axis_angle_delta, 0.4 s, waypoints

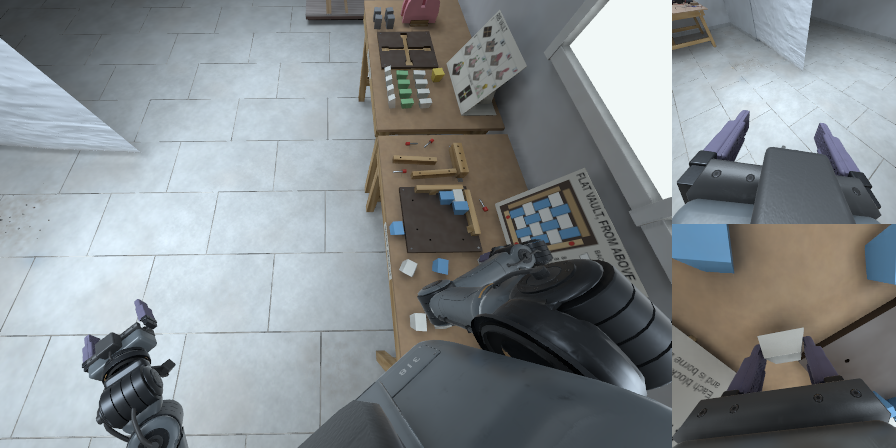R -7 -625 57, 4 -6 -100, 88 47 0, 53. L 484 392 356, 86 26 -44, 20 -96 -17, 94. Base. Head -36 69. Camera 205 -33 926, 29 -21 -93, -59 -81 0

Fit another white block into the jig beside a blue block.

right position: -1.8 -0.4 0.2; rotation: -0.89 -0.45 0.00 23.2; gripper: 4.3
left position: 0.0 -0.1 0.0; rotation: -0.88 0.24 0.41 0.5
base: 0.0 0.0 0.0
